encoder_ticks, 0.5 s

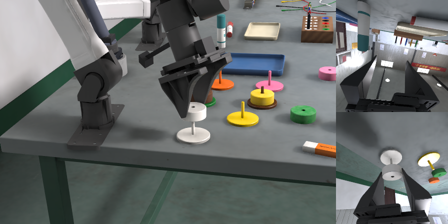R joints -9 -27 139 45 100 20, 260 -346 60, 35 -23 -91, 51 86 -3, 49. L joints -37 -85 170 23 46 -14, 268 316 108, 96 -15 -22, 16 99 2, 75. Camera 378 -1216 443, -17 90 -41, 99 16 -5
1949,1742,3634,2559,3189,2274,49,1630,1085,3977,2310,2567,1891,75

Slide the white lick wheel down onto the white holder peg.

1949,1764,3635,2559,3189,2274,44,1630,1085,3977,2310,2567,1891,75
